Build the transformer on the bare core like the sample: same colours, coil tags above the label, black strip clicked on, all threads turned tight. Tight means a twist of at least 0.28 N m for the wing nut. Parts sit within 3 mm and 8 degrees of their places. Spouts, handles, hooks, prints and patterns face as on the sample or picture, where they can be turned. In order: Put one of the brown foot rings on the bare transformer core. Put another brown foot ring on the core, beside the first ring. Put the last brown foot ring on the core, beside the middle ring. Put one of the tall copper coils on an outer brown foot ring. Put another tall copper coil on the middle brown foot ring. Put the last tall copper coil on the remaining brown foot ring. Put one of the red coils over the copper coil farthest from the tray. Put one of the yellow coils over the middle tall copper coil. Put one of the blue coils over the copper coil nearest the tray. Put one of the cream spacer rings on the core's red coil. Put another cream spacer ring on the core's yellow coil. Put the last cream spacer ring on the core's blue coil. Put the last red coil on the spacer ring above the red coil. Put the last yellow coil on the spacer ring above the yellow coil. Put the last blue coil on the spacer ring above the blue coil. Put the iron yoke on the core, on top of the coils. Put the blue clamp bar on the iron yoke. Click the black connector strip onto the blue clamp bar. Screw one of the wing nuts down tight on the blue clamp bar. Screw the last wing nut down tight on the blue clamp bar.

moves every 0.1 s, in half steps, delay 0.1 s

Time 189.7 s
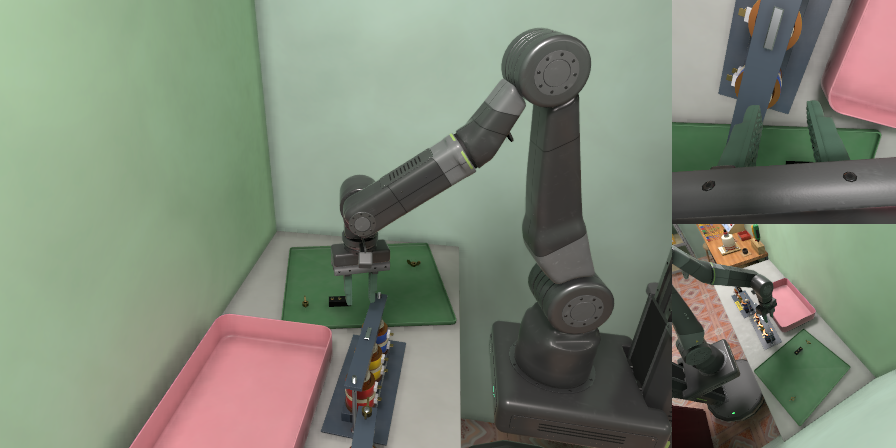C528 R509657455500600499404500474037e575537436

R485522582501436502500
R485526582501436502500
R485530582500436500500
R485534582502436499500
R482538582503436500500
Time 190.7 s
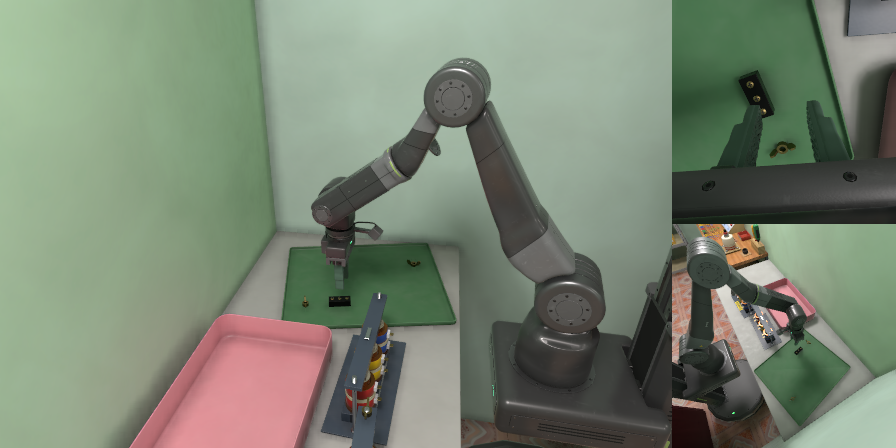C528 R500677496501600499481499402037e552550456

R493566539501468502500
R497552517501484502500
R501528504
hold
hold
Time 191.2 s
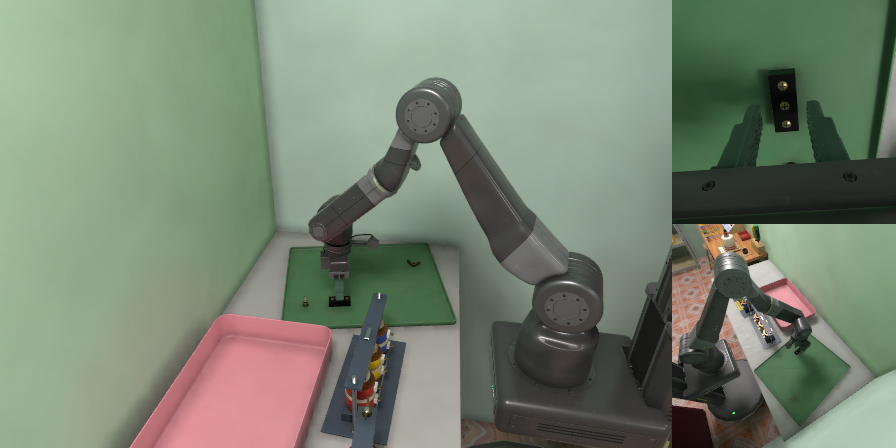C528 R499691504500600499502499400037e542560465

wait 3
R500498497
hold
R500498497
hold
hold
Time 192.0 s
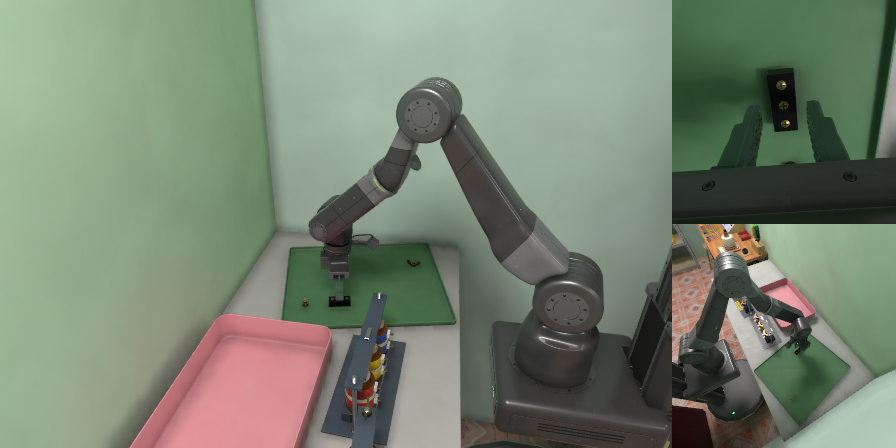C528 R498690504500600500502500400037e542560465

hold
R502514499
R502528499502500499500
R502532499
R502526499500500500463
R502514499
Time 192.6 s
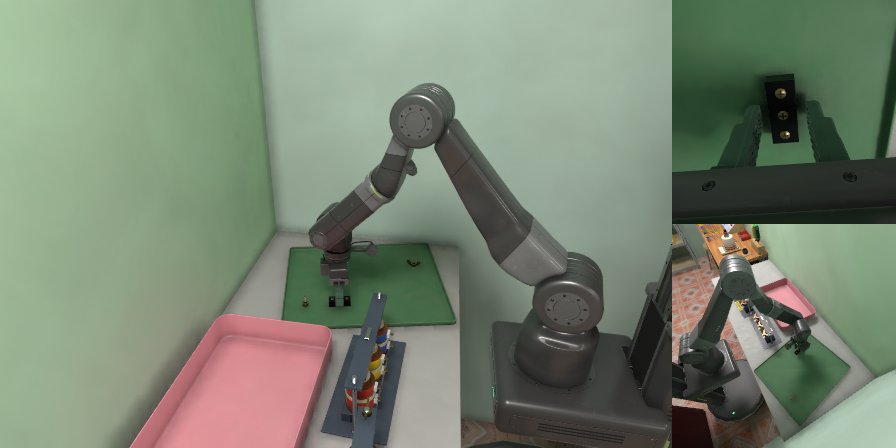C528 R498696504501600500502500400037e539563466

R502506499
R502502499
hold
hold
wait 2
R503470498
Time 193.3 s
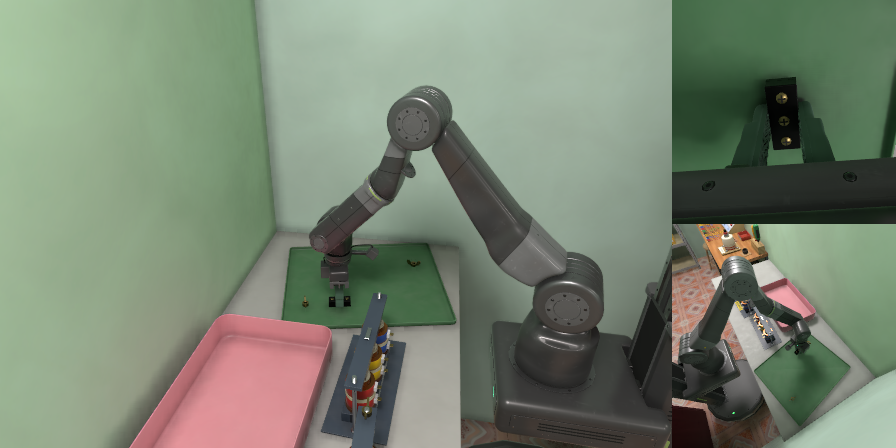C528 R498697504500600500502500400023e538564467

R503440493500504500500
R507414478501516502500
R510404459500530500500
R514404441500544500500
R517414427500554500500
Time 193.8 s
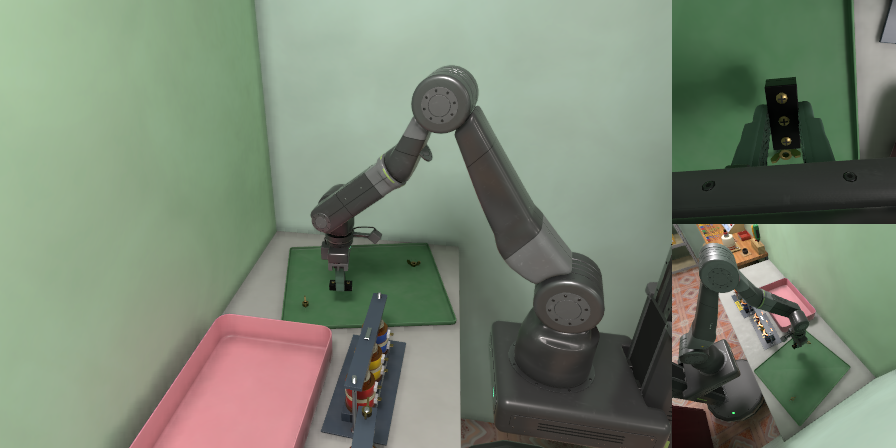C528 R500676496500600500481500402023e551551457

R519426420499562498500
R518436416499564498500
R518446416500566500500
R520454414500566500500
R520460414498566501500
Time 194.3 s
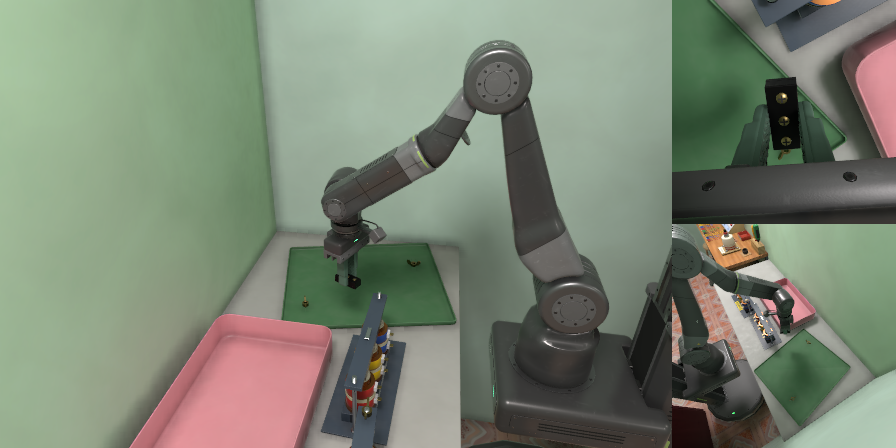C528 R505660474500600501430501429023e567540443

R518466416498566501500
R518472416498566501500
R518478416499566498500
R520484414499566498500
R521492416498566501500
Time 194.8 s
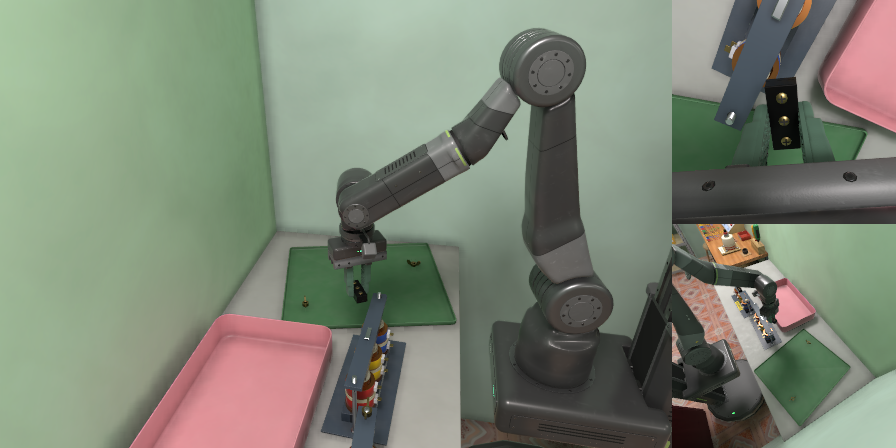C528 R509654451501600500402501481023e579536434

R520506417498566501500
R517520424498560501500
R512536447500542500500
R507542475500522500500
R501528492
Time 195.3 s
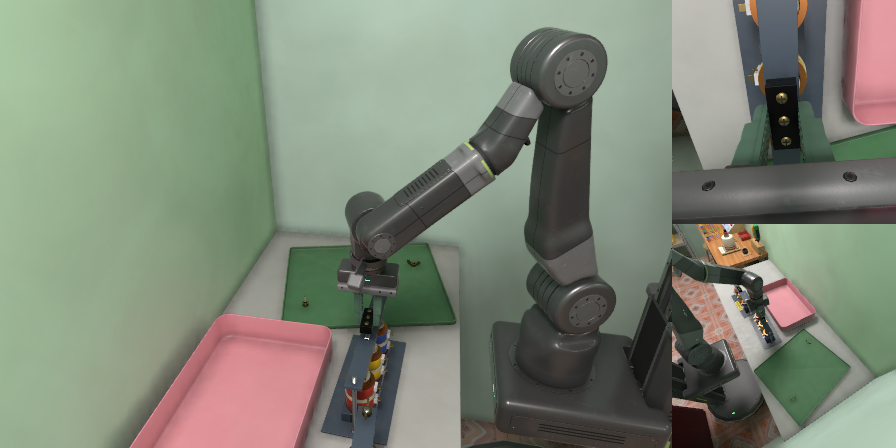C528 R513659435500600501403500524023e580536430

R502510499498502501500
hold
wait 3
R501500502
R500500503
hold
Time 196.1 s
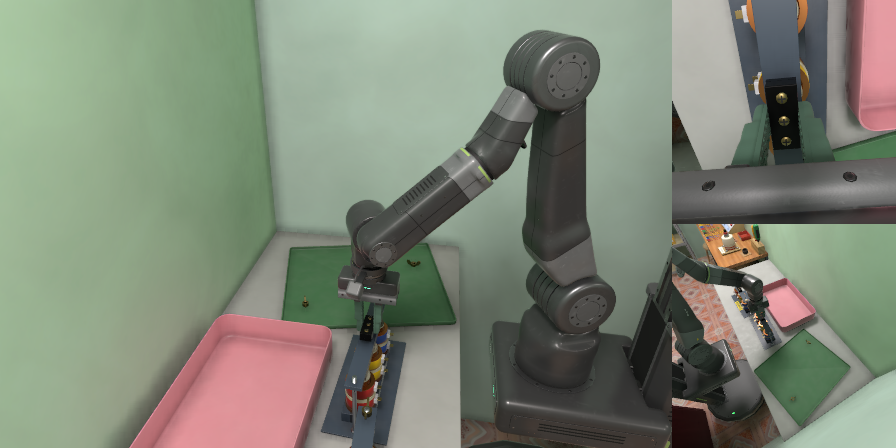C528 R513661435500600500403500526023e577536429

hold
hold
R503504500
R503508500502500499500
R502508499
R502508499
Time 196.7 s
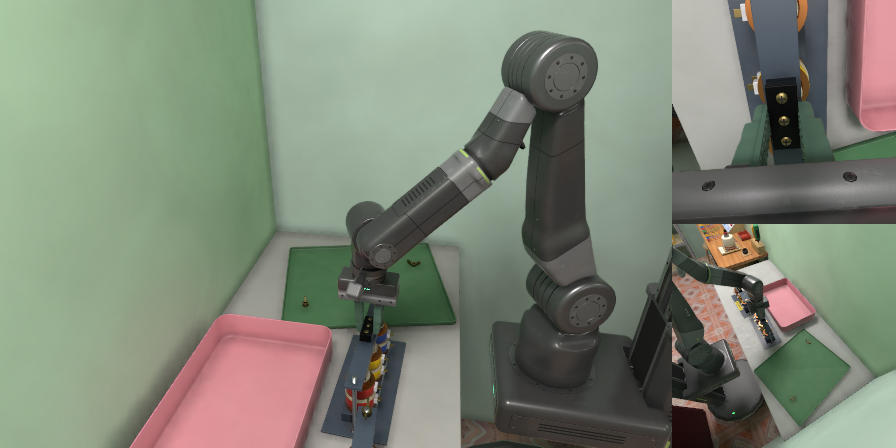C528 R513663435500600501403500526023e576537429

R503512500
R501514502
R501520502
R501526502
R501528502
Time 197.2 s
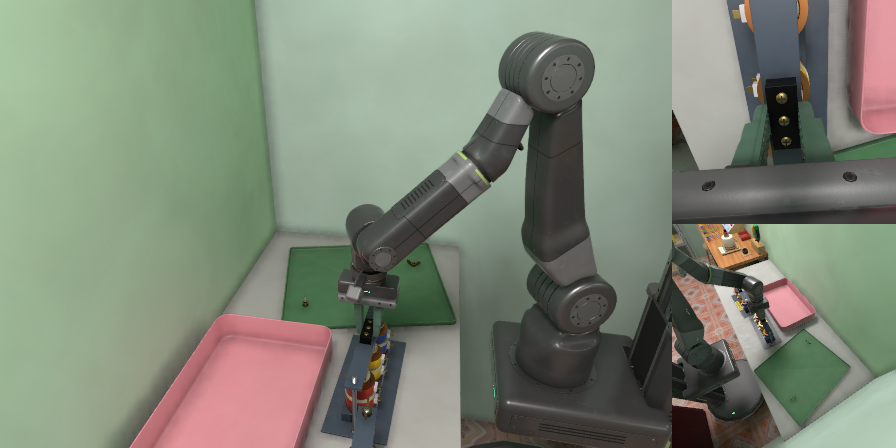C528 R513663435500600500403500526023e575537429

hold
hold
R501532502
R501536502
hold
hold
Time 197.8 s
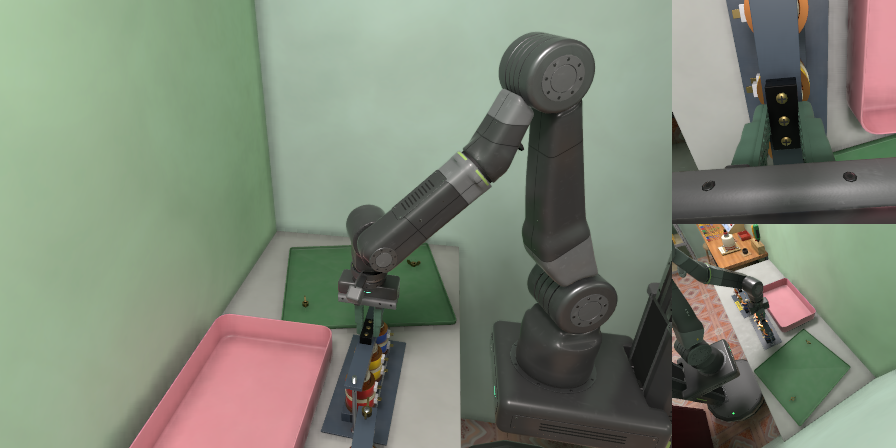C528 R513664435499600500403499526023e575537429

R501540502
R501544502
hold
R496502501500500500500
hold
hold
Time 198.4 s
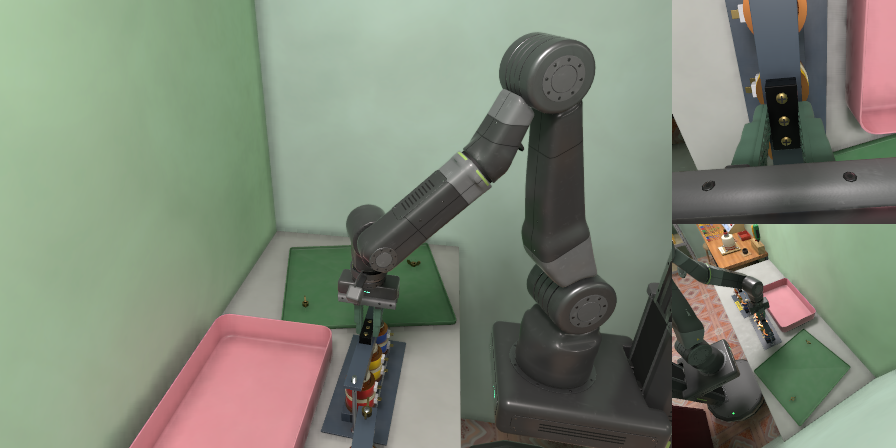C528 R513664435500600500403500526023e576537429

hold
hold
R500500500
R501496502
hold
hold
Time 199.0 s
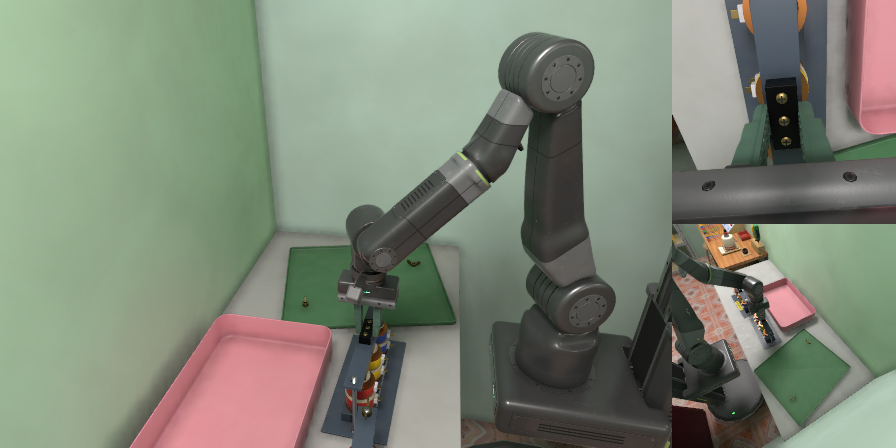C528 R513664435499600500403499526023e576537429

hold
R502494499
R502492499
hold
R501494502
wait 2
